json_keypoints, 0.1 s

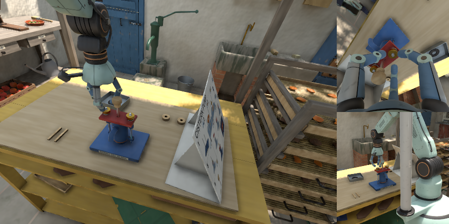R 467 64 209, 0 0 -100, 97 26 0, 35, tips 0 -26 145, 21 9 145, -21 16 146. Base. Camera 85 -206 547, 77 10 -63, 21 -97 11
{"arm": {"points": [467.5, 63.6, 328.9, 441.1, 56.6, 208.9, 493.8, 70.7, 208.9], "thumb": [0.0, -26.2, 145.4], "index": [21.3, 8.7, 144.7], "middle": [-20.8, 16.4, 145.5]}, "base": [0.0, 0.0, 0.000]}

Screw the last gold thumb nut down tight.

{"arm": {"points": [467.6, 63.8, 370.9, 436.9, 57.6, 250.9, 498.3, 70.0, 250.9], "thumb": [0.0, -30.7, 146.5], "index": [26.8, 14.6, 146.3], "middle": [-26.7, 16.3, 146.7]}, "base": [-0.1, 0.0, 0.000]}
